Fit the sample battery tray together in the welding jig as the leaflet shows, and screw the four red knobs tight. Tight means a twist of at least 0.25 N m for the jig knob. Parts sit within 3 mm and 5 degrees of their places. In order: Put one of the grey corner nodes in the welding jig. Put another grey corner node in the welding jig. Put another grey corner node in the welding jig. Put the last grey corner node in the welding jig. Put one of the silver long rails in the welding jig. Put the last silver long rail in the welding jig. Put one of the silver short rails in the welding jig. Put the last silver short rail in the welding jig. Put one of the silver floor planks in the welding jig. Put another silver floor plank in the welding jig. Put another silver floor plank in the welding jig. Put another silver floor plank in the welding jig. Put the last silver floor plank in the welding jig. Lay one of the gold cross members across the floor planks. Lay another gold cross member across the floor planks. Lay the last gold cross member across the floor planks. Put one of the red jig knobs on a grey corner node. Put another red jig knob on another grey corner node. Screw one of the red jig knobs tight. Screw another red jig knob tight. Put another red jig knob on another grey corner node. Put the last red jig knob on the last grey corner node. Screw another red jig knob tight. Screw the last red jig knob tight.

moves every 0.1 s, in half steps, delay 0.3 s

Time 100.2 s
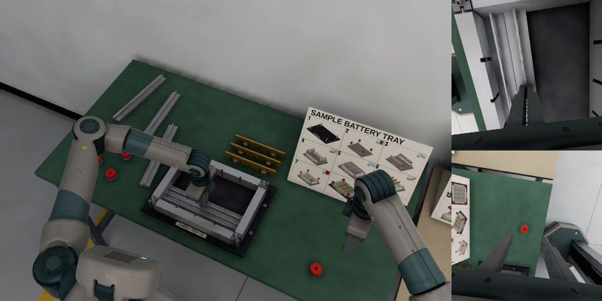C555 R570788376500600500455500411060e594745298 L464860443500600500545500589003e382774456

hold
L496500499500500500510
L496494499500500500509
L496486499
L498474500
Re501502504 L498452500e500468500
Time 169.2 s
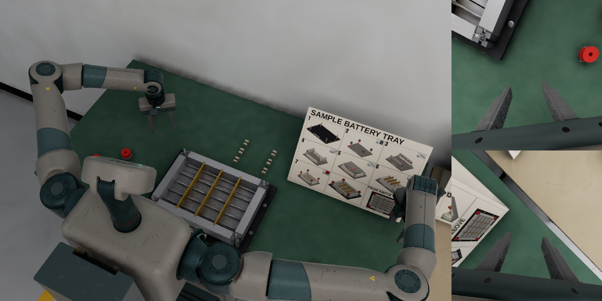C555 R625850411500600500516500401063e589769334 L423850522500600500401500484063e342760504

B483516500
B474525500
B467533501
B460539501
R496496501 B455544501
B451547500
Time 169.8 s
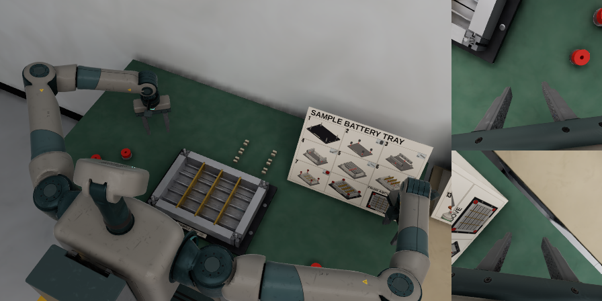C555 R618850408500600499516500401063e582769331 L416850519500600500401500484063e334760501

B450548500
B451547501
B453546501
B457542501
B462537500
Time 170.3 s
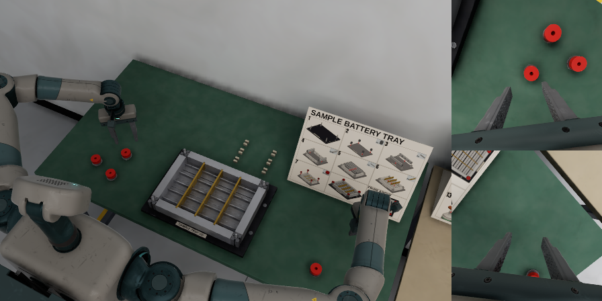C555 R587849398500600500516500401063e552769321 L385850508500600500401500484063e304760490

B469530501
B477522500
B486513500
hold
hold
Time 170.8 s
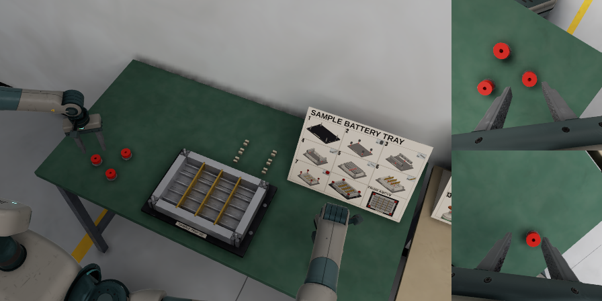C555 R559849389501600500517500401063e524769312 L356850499500600500401500483063e276760480

hold
hold
hold
hold
hold
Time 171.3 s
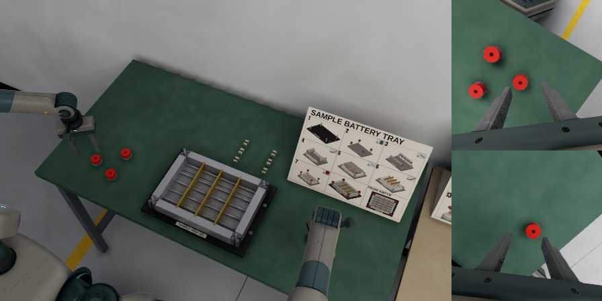C555 R555850387500600499517499401063e520769310 L353850497500600500401500483063e272760479

hold
hold
hold
hold
R508504485500502500500 L513506499500502500500
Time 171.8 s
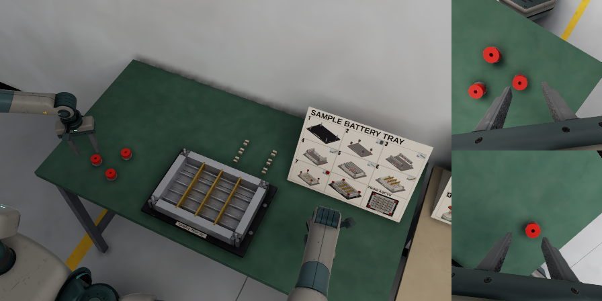C555 R555850387500600500517500401063e520769310 L352850497500600500401500483063e272760479

R516514475500504500500 L527518500500504500500
R518538476 L529540501
R510558484 L516560500
R501564494 L504564499
R497556497 L496558499
R496540499 L496542499
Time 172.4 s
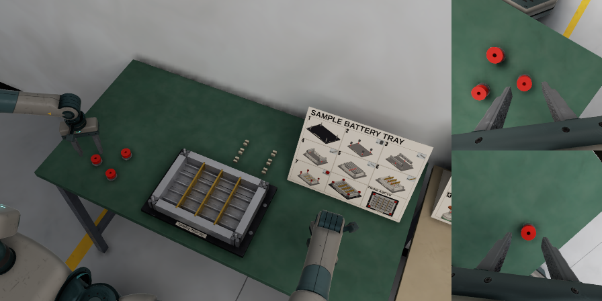C555 R557852384500600500515500401063e520770309 L356852497500600500401500485063e276761480

R499526498 L496528499
R498514500 L499514498
R498504500
hold
R496496499500500500464 L498500500500500500464
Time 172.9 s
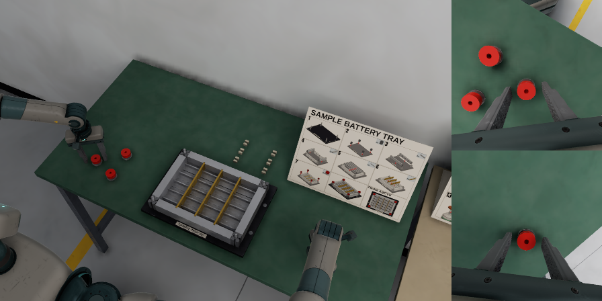C555 R557864383500600499515499401063e520773310 L356864497500600500401500485063e278768481

hold
L498498500
hold
hold
hold
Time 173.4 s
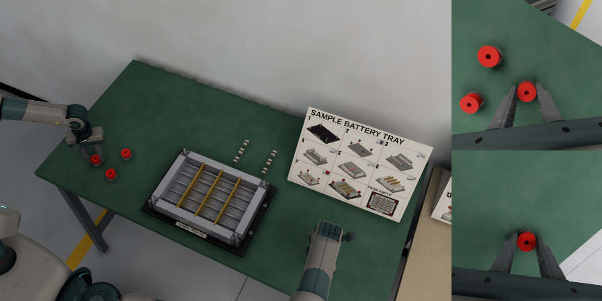C555 R557865383500600499515500401037e520773311 L357865497500600500401500485035e278768481

R498478500 L498482500500500500490
R498456500 L498462500
R498426500 L498434500e497464497
R490406500500496500500 L503416497500498500500e495456497
R458402512500474500500 L532408497500486500500e526448502
R419412527500448500500e498476493 L566414498500472500500
R382438543500426500500e501486504 L603436499500456500500
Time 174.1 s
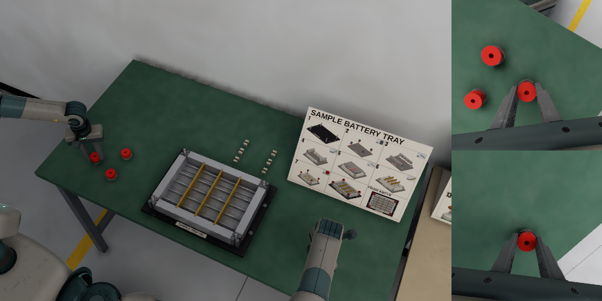C555 R557859384500600500515500401037e520772309 L357860497500600500401500485035e277766481

R366456549500416500500e502484517 L626456500500448500500
R358472551500410502500e503488528 L638474499500442500500
R356474551500408502500 L641480498500442498500
R354476550500408502500 L641480498500440498500
R354474550500408502500 L641480498502440499500
